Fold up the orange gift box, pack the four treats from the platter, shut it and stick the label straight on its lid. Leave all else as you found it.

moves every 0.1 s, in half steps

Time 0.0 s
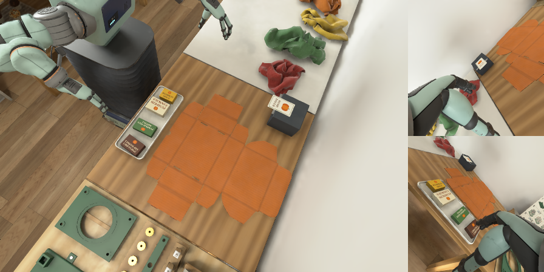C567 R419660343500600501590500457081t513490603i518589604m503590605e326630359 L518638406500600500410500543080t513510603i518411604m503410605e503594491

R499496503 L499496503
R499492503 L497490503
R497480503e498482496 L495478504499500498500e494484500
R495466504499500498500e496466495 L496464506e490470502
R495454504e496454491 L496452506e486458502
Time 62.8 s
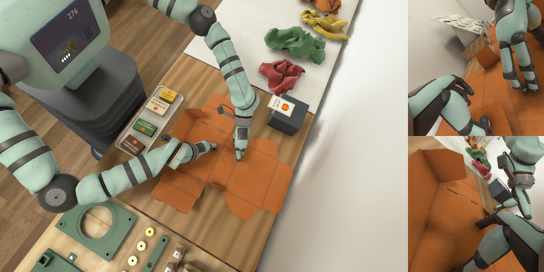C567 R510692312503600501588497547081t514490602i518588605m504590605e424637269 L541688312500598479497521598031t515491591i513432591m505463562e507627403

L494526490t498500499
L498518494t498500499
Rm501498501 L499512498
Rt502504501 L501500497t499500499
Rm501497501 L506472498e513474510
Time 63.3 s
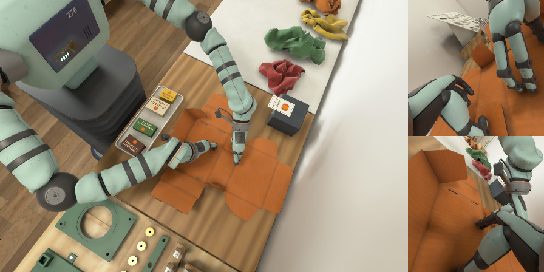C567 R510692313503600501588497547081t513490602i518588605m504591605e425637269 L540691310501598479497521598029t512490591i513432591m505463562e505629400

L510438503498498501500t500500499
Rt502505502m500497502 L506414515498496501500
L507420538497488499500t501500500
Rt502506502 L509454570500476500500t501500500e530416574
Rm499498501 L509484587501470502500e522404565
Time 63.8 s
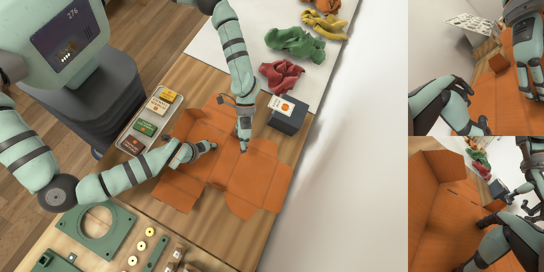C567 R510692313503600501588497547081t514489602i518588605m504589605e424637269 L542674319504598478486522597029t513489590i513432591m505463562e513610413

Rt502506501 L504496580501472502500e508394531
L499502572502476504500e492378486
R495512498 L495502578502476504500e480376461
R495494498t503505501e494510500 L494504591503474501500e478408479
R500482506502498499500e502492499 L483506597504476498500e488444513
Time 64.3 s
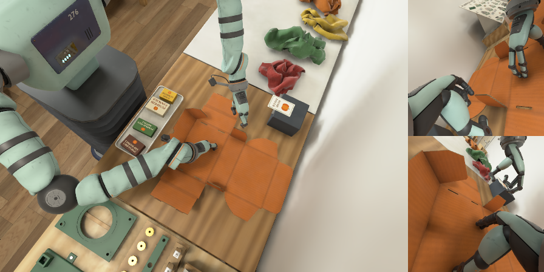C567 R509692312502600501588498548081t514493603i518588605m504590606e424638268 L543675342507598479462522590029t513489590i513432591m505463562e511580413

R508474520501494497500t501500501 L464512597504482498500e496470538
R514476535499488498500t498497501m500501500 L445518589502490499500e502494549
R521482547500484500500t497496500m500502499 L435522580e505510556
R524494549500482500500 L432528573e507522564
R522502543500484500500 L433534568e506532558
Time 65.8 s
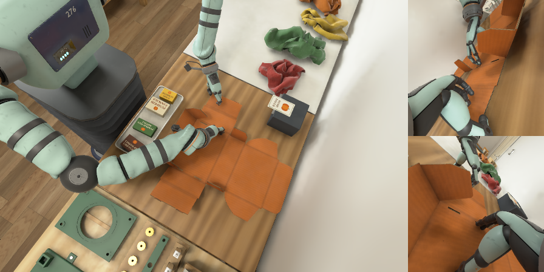C567 R517692327503600502579496562081t511487602i518588605m502590604e435637280 L524694372509598482454520586029t514489590i513432591m505463562e513594438

Rt503504502 L516504491
Rt504505502m502500502 L512500493
Rm503500502 L510498494t496498500
Rt504505502
Rt504505502 Lt495497499
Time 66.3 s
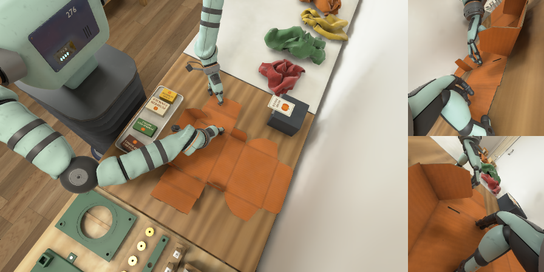C567 R517692326504600502579496562081t512488603i518588605m503590605e435637279 L525694371509598482454520586031t516491591i513432591m505463562e513594438

Lt494496499
Rt504505502m502499502
Rt504506502 L507496495t494495499
L504490498497502497500t494495498
Rt504506502 L502478499492504497500t494495498
L503466497490502496500t494496498
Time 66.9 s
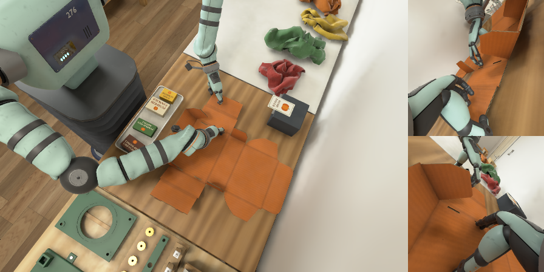C567 R517692326504600502578496562081t513488603i518588605m503590606e435637279 L524692372510597479455523586028t513489591i513432591m505463562e513593441

Rm502498501 L503456492489500494500e490492539
Rt504507502 L501448487490500496500e489484537
L498440479492502497500e492470516
Rm503498501 L492432469494502496500
L485432458
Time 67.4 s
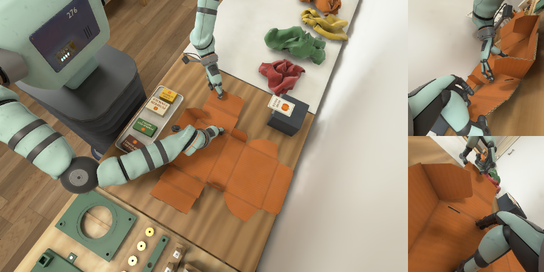C567 R518692326504600502579496562081t513488603i518588605m503590605e435637279 L522677368515595472456532584028t511488590i513432591m505463562e510587446

Rt503508503 L483436448t498498499
Rm503498501 L479446442
L477454438t499499499
Rt503508503 L478466440
Rm503497501 L479476444t499499499
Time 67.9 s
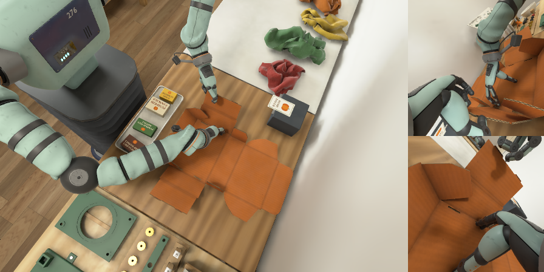C567 R517692326503600502579496562081t513489603i518588605m503591605e435637279 L515664354515595471456532584028t511488590i513432591m505463562e510575433

L486484460
L496492480t500499499
Rt503509503
Rt502509503
L500498500t501501500
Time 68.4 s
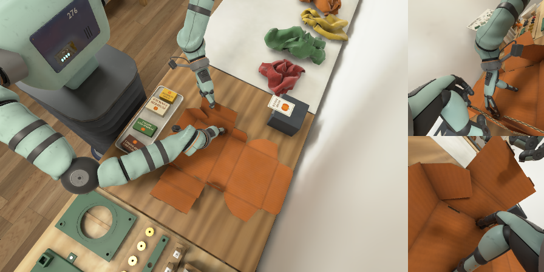C567 R518692326503600502579496562081t514488603i518588605m504590605e435637279 L513662348515595471456532584027t511487590i513432591m505463562e510573428

Rt502510503m503496502 L494498502t502501500
L485498506t502502500
R494514500 L478496505
R494494500t501510503 L470490501t501501500
R493480492503502501500 L477488486498502512500
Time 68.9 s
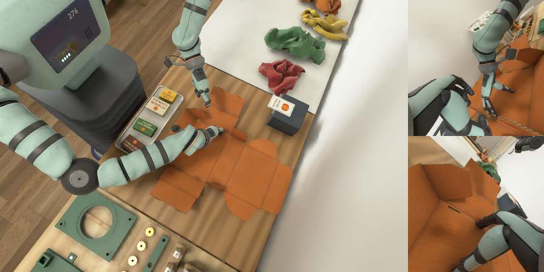C567 R517692326502600502578497562081t514492604i518588605m506589606e435636278 L509661349515595471456532584028t513488590i513432591m505463562e509572427

R487472484502506499500m500498501 L488488466498506527500
R479476470499510498500t499497499m498502499 L515490451493508535500
R472484453500516500500t498493498m497503499 L546494443488510539500e515540509
R471494449500518500500t498493498 L573500445486510540500e520566513
R476504456500516500500 L586504450486508536500
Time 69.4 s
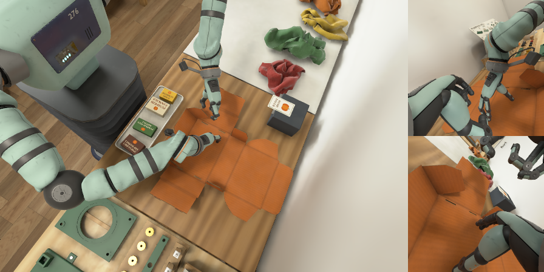C567 R512687316503600501585496552081t513492604i518588605m504589606e427634270 L516660335481591464454524585028t513489590i513432591m505463562e512580428

R484512470500512500500t500498499 L587506460487504531500
R490518485500506500500 L582506467488504529500e512634508
R496520495500502500500t500499500 L555504482490502519500e503604503
R497520499 L523504497495498509500e499550498
R496516500
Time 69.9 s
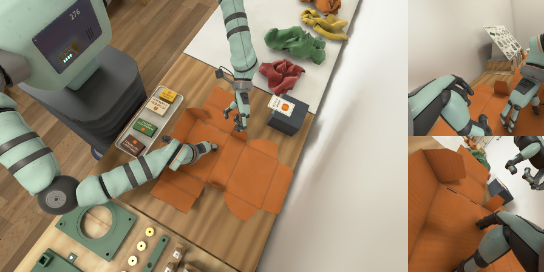C567 R510692312503600502588496547081t513489603i518588605m503590606e424637268 L532661328461582458452521585028t513489590i513432591m505463562e515604430

R494520500 L496498500
R496522500
hold
Rm502500500
Rt502501500
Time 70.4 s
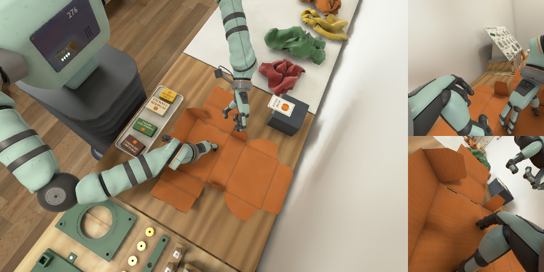C567 R510692312503600501588497547081t512489603i518588605m503590605e424637269 L532661328461582457452522585028t513489590i513432591m505463562e515605430

R495522498
Rt502502501 Lt500501501i500499502m500500501
Rm501500501 Lt501504507i500494508m500499511
Lt502511512i502486513m499489529
Rt502503501 Lt498518511i503483510m499464539
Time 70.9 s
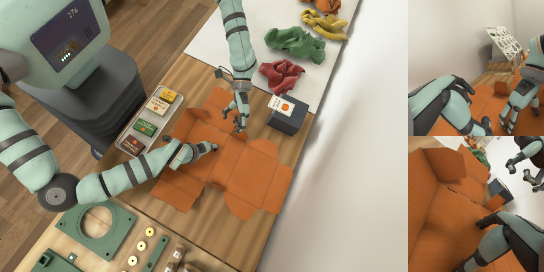C567 R510692312503600501588497547081t512488603i518588605m503590604e424637269 L532661328461582457452522585037t514493597i513424600m505463575e515605430

Lt499517506i505487504m499454530
Lm500459514
Rm501500502 Lt500504500i502498500m500477502
Lt500502500m500490500
Rt502504501
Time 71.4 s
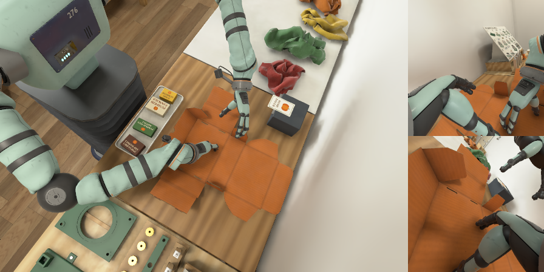C567 R510692312503600501588496547081t513489603i518588605m503590605e424637269 L532661328461582457452522585080t513510603i518411604m504412606e515605430

L504500498499496503500t500492501i500508501m500504499
L513504499498484512500t500488501i500514501m500510499e500512504
L521508498497472520500t500487501i500515501m500511500e500516504
L527510498496464528500i500513500m500513500e499514503
L532510498495456535500t500494499i500511500m500512500e499506498
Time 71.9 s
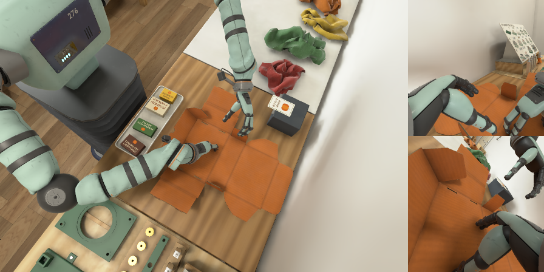C567 R510692312504600501588496547081t513489603i518588605m504590606e424637268 L536662327459575448434515574058t513497606i518427605m504423605e514608430

Rt502505501 L533514497495454536500t499497498i500505500m500511500e501496491
L532514498495454535500t499492499i500504500m500505500
Rt503506501 L531514496495454535500t499500500i500501500m500501500
Rm501499500 L529516491495454536500t501490499i500509499m500503499
Rt502504500m501498500 L526522485497454536500t500497500i500501500m500502500e499462440
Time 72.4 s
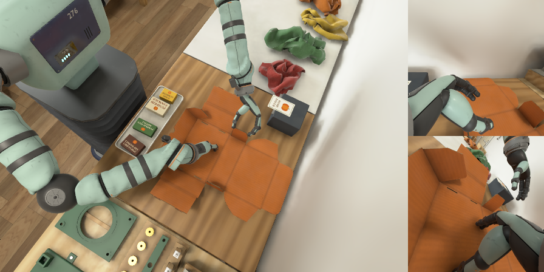C567 R510692312503600501588497547081t513490603i518588605m504591605e424637268 L545666325464557427408489538044t512491605i518436605m504433605e515603425

L525526481496454534500t501493500i500503500m500503500e495462429
R496522502502500499500 L521526478496454534500t500499500i500496500m500500501e490468422
Rt502506501 L518528475496454534500e485478415
Rm500497501 L517534474496454534500t500501500e478486409
R496522502 L514540477498458531500e477500421
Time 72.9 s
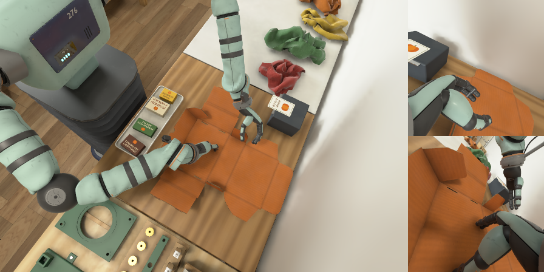C567 R510692312503600501588497547081t513489602i518588605m504591605e424636269 L551674319482544412409459498039t513486604i518435605m504435606e512596404

L503550490499474520500e483520448
Rm501496502 L489550500499488509500e491528478
L479530511e497510493
Rm500495502 L472506516499500498500e501490502
L475484512496504495500e506482519
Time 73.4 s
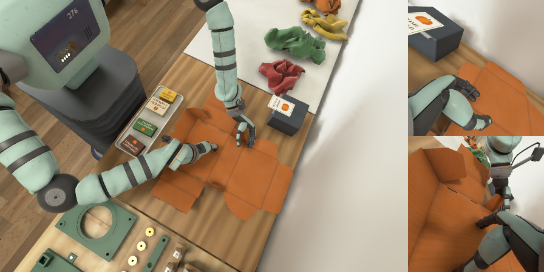C567 R510692312503600501588497547081t513489602i518588605m504591605e424636269 L548683320490541410414451487039t513486604i518434605m504435606e510599398

L475470512493506492500e509482529
L474464515489506489500
Rm500494502 L468466517488508487500
L459470521488510487500
L452476526489508489500m499504499
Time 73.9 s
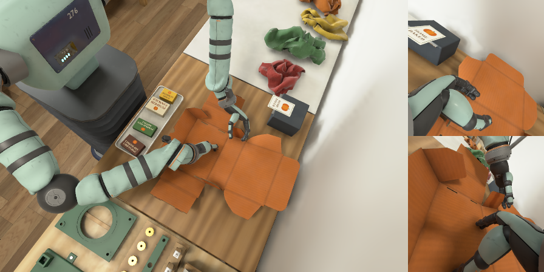C567 R510692312503600501588497547081t513489602i518588605m504591605e424636269 L540674324488534407409460497041t513486604i518434605m505431606e512594406

L448484527489508489500m498506499e509506537
Rm500494501 L448492527489508489500e510518546
L452502526491508493500m498506499e508528542
Rm500493501 L457510522492506497500m498506499e506532536
L464512519494504496500e505534533
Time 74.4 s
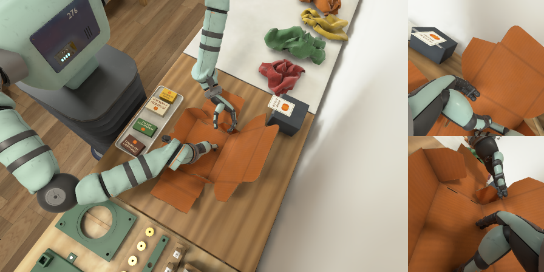C567 R510692312503600501588497547081t513489602i518588605m503591605e424637269 L527671330485527405405469506039t513487604i518434605m505436605e514597417

L474514515497504497500e503530523
L480518510m497501500
Rm500492502 L485518506m497499500
L493520503499500503500m497497501
L497520499m497494501
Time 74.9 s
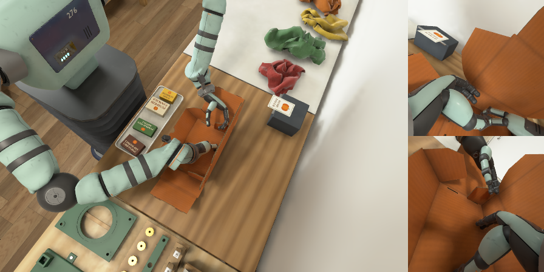C567 R510692312503600501588497547081t512489602i518588605m503591605e425637269 L522674333484525405404473508036t513487604i518434605m504442604e515602420

Lm496492501
Rt504505502m501491502 Lm496490502
Lm496490502
Rm502491502 L504516498m495489502
Rm502491502 Lm495488501
R497520499t505506501 Lm494487501
R494500500499498498500t505505501 L503516501m494486501
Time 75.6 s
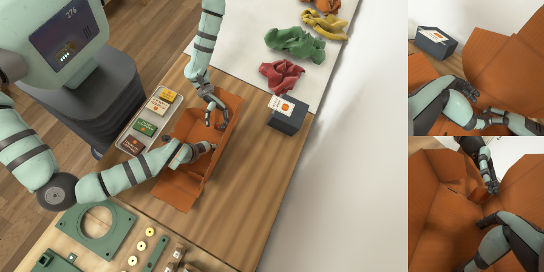C567 R510692312503600501588497547081t512489602i518588605m503590605e425637269 L522674333485526404404474508037t513487604i518434605m505440605e515602420

R493470503494496496500 Lm493485501
R492434507489494494500t503501500 Lm493485501
R486410512484492493500t498497501m500504499 Lm493485501
R465426531479490491500t497496500m499507498 L503516503m492484501
R443454556473488487500t497497500 L503516503
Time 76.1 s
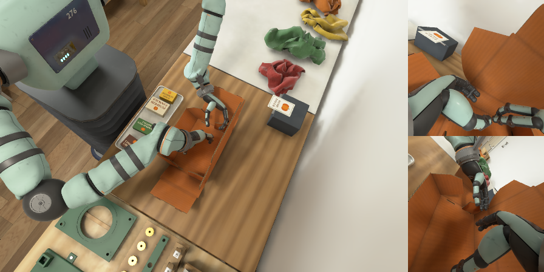C567 R504676315510599488585498553081t515491603i518588605m504586606e423629264 L521674333485526405404474508038t513487604i518434605m505437605e515602420

R430478567469486487500m499504499 Lm491484500
R427494571469486489500
R426500573469486489500 Lm490485500
R426502573469486487500
R439518568472486490500
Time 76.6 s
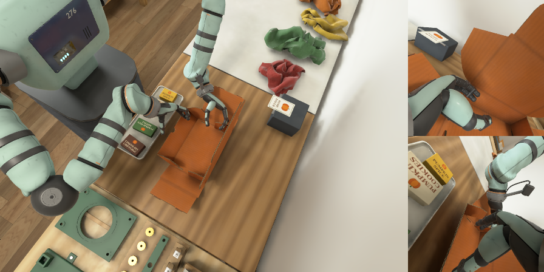C567 R484673334527589462577504564081t513490603i518588605m503590605e426633268 L521674333485526405404474508039t513487604i518434605m504435606e515602420

R455538564477488492500 Lm490486499
R479554545487494494500
R503560524 Lm490486499
R520538503503496497500
R529504486508492493500 Lm490486499
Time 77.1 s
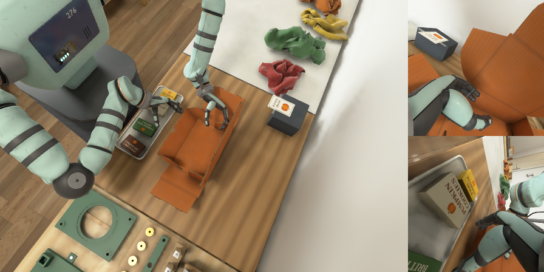C567 R479685344535583455573506568081t513490603i518588605m503590605e428643276 L521674333485526405404475508039t513487604i518434605m504435605e515602420

R532486478511488491500
R534482478513486488500e487462462
R537482479511490491500 Lm489486500
R537484481507494495500
R533488485
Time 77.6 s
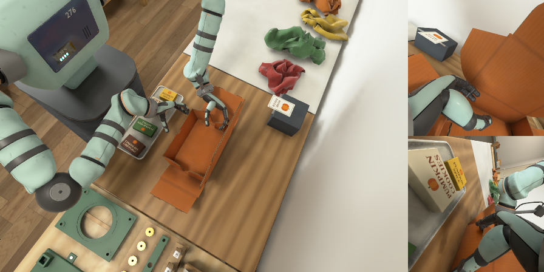C567 R487681339545583467566494575081t513490603i518588605m505589605e425635268 L521673333485526405404475508039t513487604i518434605m503434605e515602420

R529492486
R521496489m498501500 L505522502494504502500
R515500494 L504526505486506493500m490487500
R511500495m497501500 L502528506481508486500
L503530507482508482500
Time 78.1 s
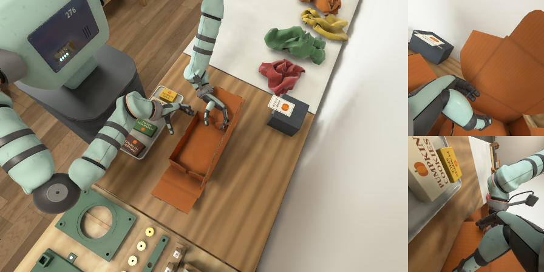C567 R491680337546583467566493575081t513490603i518588605m505589605e426632268 L521674334484520403402487514040t513487604i518434605m503433606e514608422

Rm497502500 L505530507481508480500m491489499
L503528507481510480500m491492499e491556499
R504500500 L502526506482510483500m491496499
L501522502487508488500m492498499
L501518502492504497500t499495500i500503500m498498499
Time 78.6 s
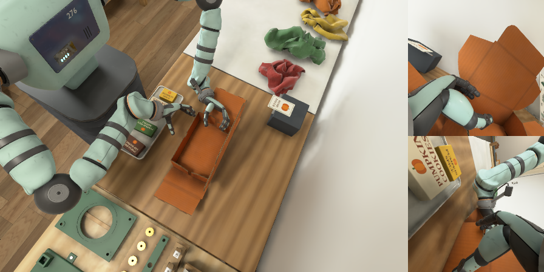C567 R492680336546583467566493575081t513490603i518588605m502590605e426633268 L521677334479509403403513522043t516486605i518434605m501427606e513620423

Lt497488498i500508499m501503499
Rm501500500 Lt497482496i500513498m502507499
Rm502499500 Lt497489497i500508499m500508499
Lt496500500i500501500
L498512501t495508501i500495501m498503500
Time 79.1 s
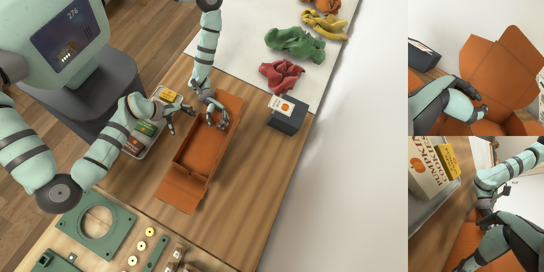C567 R492680337545583467566493575081t513490603i518588605m503590605e426633268 L521677334479509403403513522019t519470602i518445604m505433604e513620423

Lt495510502i500494501
R501500502 Lt495509502i500495501
Lt495508501i500496500m498501500
Lt495507500i500497500
hold
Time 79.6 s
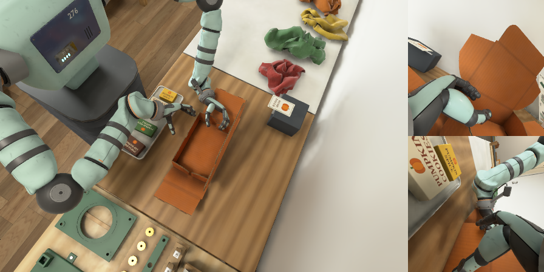C567 R492680337545583467566493575081t513490603i518588605m504590605e426633268 L521677334478509403403512523032t518480604i518438605m505433605e513620423

Lt495505500i500498500m498500500
R490496497t500503501i500496501m500496500
R464486491502500499500t500509501i500490501m500490500
R445480477504498500500t500511501i500489500m500488500 Lt495504500
R443482443510496504500t500512500m500488500
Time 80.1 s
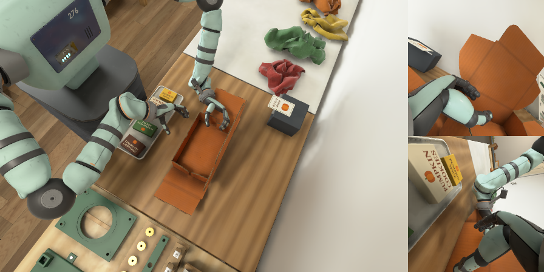C567 R485678334546583469566492575070t513497605i517578606m504581605e421632264 L521677334478509403403512523035t518482604i518436605m505433605e513620423

R447486416516492508500t500506500i500499499m499500500e412434426 Lm498500501
R453488400517490510500t500511500i500495500m500496499
R458490396519490510500t500503500i500497500m500497500
R461490397522488511500t500509500i500494500
R462490401520488511500t500499500i501500500m500499500
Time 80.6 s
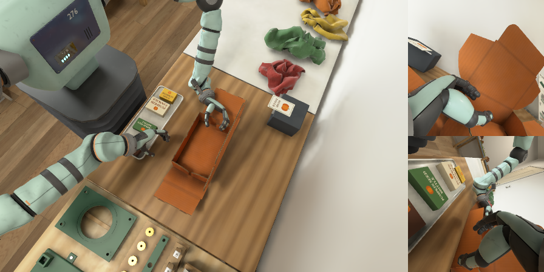C567 R472675309540591488560484579052t513508605i517572605m504574605e395611247 L521677334478509403403512523036t518483604i518436605m505432606e513620423

R466490410519490510500i501500500m500498500
R470490415518492508500i500501500
R475490407518494508500e525378520
R475488396519494510500e521416520
R482496391520488511500e522468511
